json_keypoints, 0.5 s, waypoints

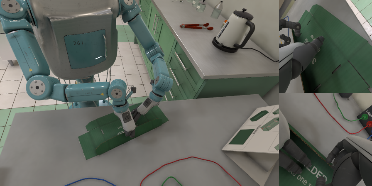R 536 -2 35, -20 1 -98, 98 -4 -20, 22, tips 16 18 106, 18 66 104, 6 43 74. L 521 132 3, 19 15 -97, -1 99 16, 29, tips 56 -104 75, 20 -142 99, -2 -153 102. Base. Camera 824 -227 695, -50 46 -74, 55 82 14
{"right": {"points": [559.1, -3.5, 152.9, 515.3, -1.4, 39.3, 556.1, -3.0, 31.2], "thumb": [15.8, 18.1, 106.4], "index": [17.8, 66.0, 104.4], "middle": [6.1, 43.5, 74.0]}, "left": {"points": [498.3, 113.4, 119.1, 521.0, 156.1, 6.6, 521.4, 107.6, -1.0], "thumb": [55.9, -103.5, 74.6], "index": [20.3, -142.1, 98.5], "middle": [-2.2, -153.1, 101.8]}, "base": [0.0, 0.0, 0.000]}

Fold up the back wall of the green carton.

{"right": {"points": [561.3, -3.7, 149.6, 513.2, -1.7, 37.1, 560.7, -3.6, 27.2], "thumb": [15.6, 17.9, 106.1], "index": [15.2, 80.0, 108.9], "middle": [6.0, 43.6, 74.8]}, "left": {"points": [501.8, 111.4, 99.4, 520.7, 159.4, -10.2, 521.7, 126.3, -19.2], "thumb": [55.5, -103.5, 75.2], "index": [26.5, -140.3, 100.0], "middle": [3.4, -124.2, 123.7]}}
